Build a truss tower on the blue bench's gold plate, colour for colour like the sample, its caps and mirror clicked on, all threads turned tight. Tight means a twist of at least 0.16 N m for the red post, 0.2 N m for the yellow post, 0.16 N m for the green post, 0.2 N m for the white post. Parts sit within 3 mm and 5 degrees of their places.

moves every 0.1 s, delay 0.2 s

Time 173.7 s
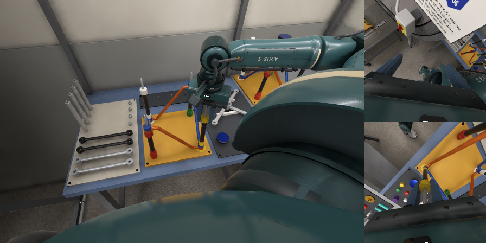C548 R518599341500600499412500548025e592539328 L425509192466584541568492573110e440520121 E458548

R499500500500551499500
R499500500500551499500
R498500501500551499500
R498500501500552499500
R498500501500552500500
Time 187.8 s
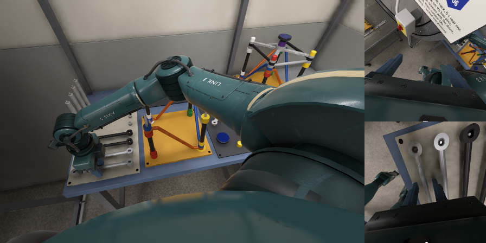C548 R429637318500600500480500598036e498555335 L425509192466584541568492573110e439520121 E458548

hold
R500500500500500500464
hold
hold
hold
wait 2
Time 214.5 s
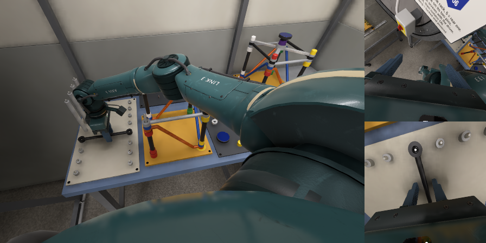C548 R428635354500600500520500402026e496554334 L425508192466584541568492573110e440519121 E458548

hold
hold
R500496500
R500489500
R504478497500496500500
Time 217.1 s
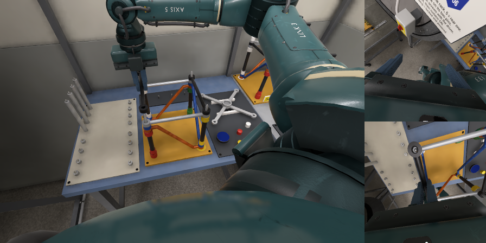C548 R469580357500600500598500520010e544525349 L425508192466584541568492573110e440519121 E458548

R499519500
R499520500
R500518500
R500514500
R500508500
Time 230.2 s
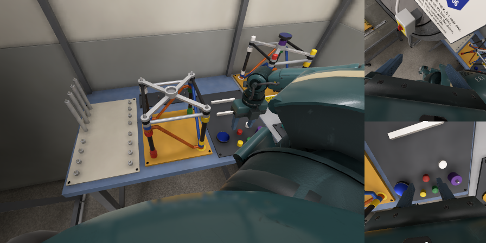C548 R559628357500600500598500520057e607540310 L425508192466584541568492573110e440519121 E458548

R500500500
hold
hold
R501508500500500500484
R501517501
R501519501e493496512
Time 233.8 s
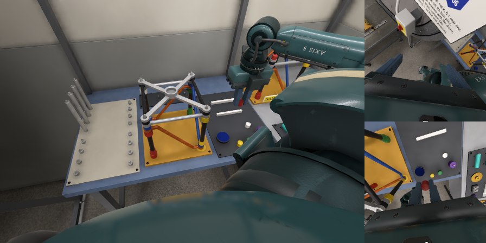C548 R543589353500600501598500519019e606538312 L425508192466584541568492573110e440519121 E458548

R443476482
R441484482
R439490481
R437495481
R437499481e443487533
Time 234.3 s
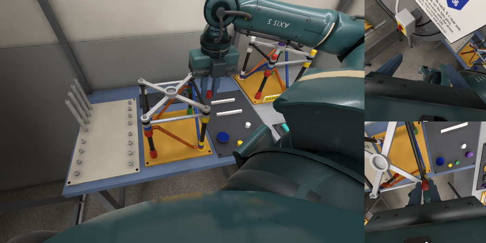C548 R512576344501600500598499519019e586533334 L425508192466584541568492573110e440519121 E458548

R438501481e440488527
R443502483
R450505484
R463506489
R477506493
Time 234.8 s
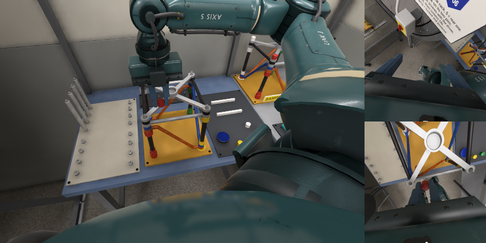C548 R481577334501600500598499519019e554528348 L425508192466584541568492573110e440519121 E458548

R489505497
R496503499500499501500
hold
hold
hold
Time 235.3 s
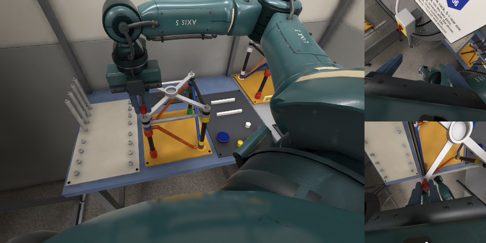C548 R474579332500600500598500520019e547529349 L425508192466584541568492573110e440519121 E458548

hold
R500503500
R499505500
R499507500
R500508500
R500508500
R500508500
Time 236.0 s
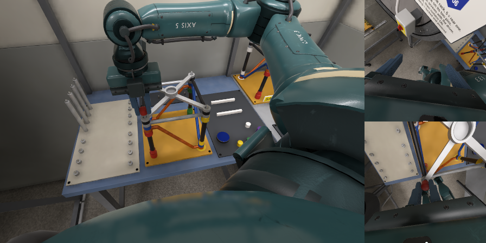C548 R474581332500600500598500520019e547530349 L425508192466584541568492573110e440519121 E458548

R500507500
R500507500
R500506500
R500507500
R499504501
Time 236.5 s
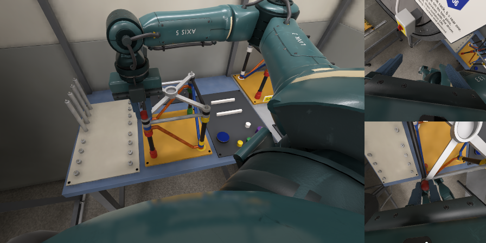C548 R474584332500600500598500520019e547531349 L425508192466584541568492573110e439519121 E458548

R500501501
R500499500
R500498500
R499497500
hold
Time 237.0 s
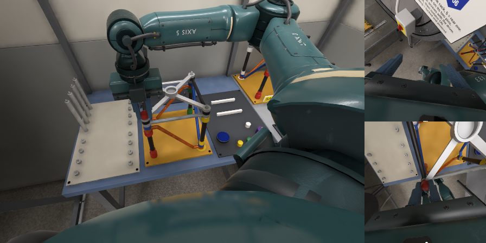C548 R474584332500600500598500520019e547531349 L425508192466584541568492573110e440519121 E458548

hold
hold
R500500500
hold
hold
hold
R500500500500500500521
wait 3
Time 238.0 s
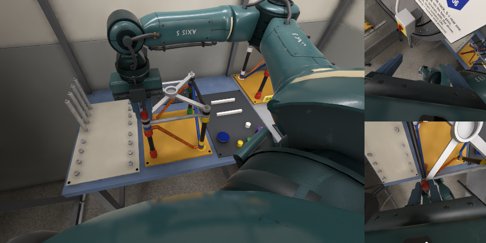C548 R474584332499600500598501520029e548531349 L425508192466584541568492573110e440519121 E458548

hold
hold
R500497500
R500489500
R506483503
R519483507
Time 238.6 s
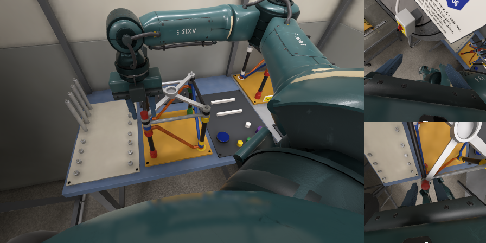C548 R474582332500600500598500520040e547530349 L425508192466584541568492573110e440519121 E458548

R534486513
R548493518
R556498521
R559502522
R559504521
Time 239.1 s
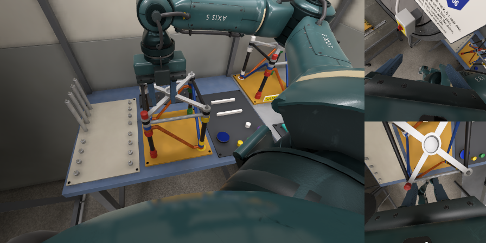C548 R494576339499600500598501520040e569531343 L425508192466584541568492573110e440519121 E458548

R559506521
R558508521
R559511522
R557514522
R556518521e529508465 Le500500500
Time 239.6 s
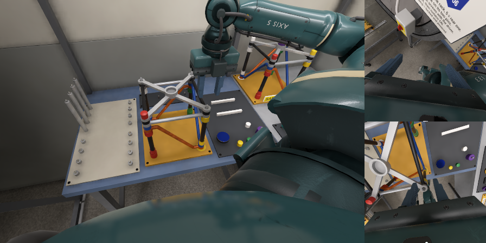C548 R526580351499600500598501520040e596535325 L425508192466584541568492573110e440519121 E458548

R554522521
R551527520
R550533518
R544540517
R537546515e504501490
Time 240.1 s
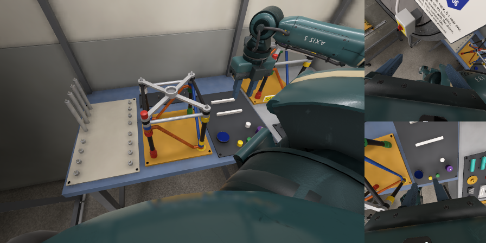C548 R555594362499600499598501520040e608537308 L425508192466584541568492573110e440519121 E458548

R529553512501501500500e501502497
R520553509e497501505
R511550505e494500511
R504541502
R500526500
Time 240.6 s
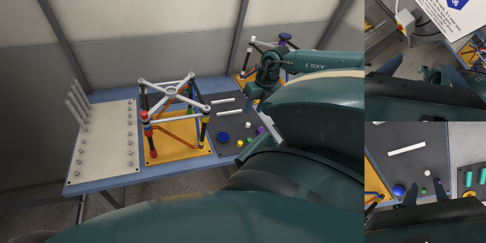C548 R570621367500600500598500520040e608538308 L425508192466584541568492573110e439519121 E458548

R499514500500500500500
R500506500
hold
R499500500
hold
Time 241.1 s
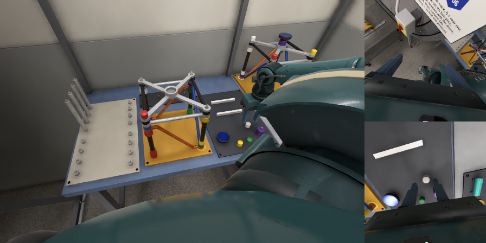C548 R570629367500600500598500520040e606537311 L425508192466584541568492573110e440519121 E458548

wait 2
R500509501
R501518501
R502519501
R501515501
R501509500
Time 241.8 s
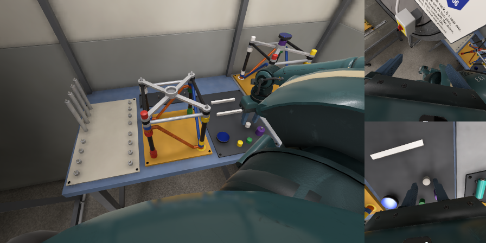C548 R570633367500600500598500520040e604537315 L425508192466584541568492573110e440519121 E458548

hold
hold
hold
hold
R500500501500500500460
hold
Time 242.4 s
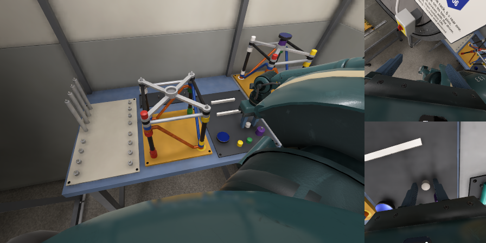C548 R570637368500600500598500520040e603538316 L425508192466584541568492573110e440519121 E458548

hold
hold
hold
hold
R500496500
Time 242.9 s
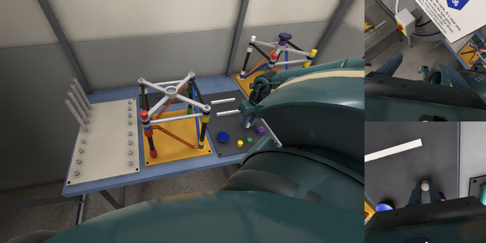C548 R570637368500600500598500520019e603538316 L425508192466584541568492573110e440519121 E458548

R500487500
R498473500
R495457500e511501482
R489447500e509503485
R480443501e503502495
R471446502e497499506
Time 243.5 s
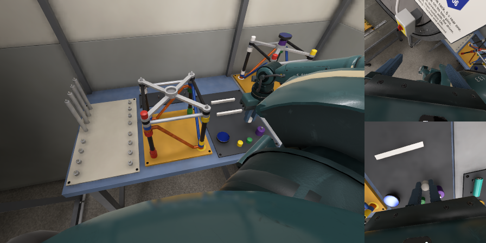C548 R569622368500600500598500520019e607538309 L425508192466584541568492573110e440519121 E458548

R463452503e491501515
R455457503
R450462504
R447468504
R443473504
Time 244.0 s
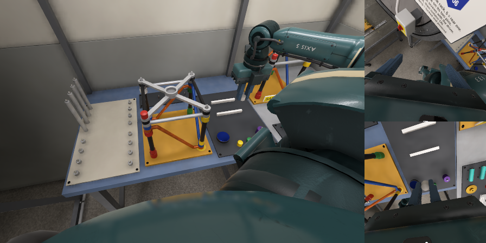C548 R550596369500600500598500519019e602537318 L425508192466584541568492573110e440519121 E458548

R441477504
R440480504
R440484504
R440486505
R438488505e449489526
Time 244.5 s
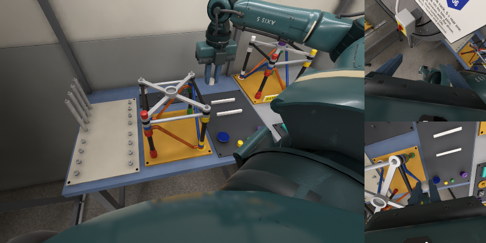C548 R518582372500600500598500519019e582533337 L425508192466584541568492573110e440519121 E458548

R438490504500500500500e446488522
R437492504e442489518
R438494505
R442497505
R451502503
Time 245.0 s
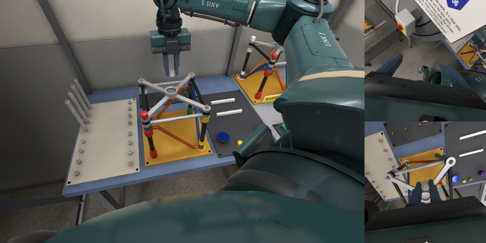C548 R485577375501600499598499519019e551528348 L425508192466584541568492573110e440519121 E458548

R464506502
R480508502
R492507502
R498505501
hold
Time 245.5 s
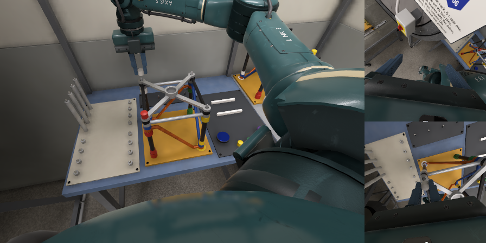C548 R465578376500600500598500519019e535528349 L425508192466584541568492573110e440519121 E458548

hold
hold
hold
R500502501
R501504501
R501506501
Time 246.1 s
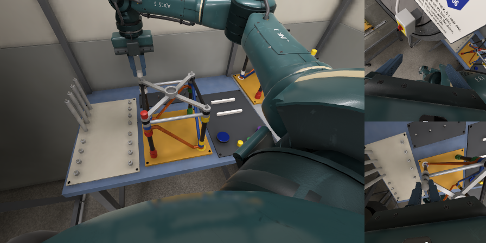C548 R465579376500600500598500519019e535529349 L425508192466584541568492573110e440519121 E458548

R500507501
R500508500
R500508500
R500508500
R500507500
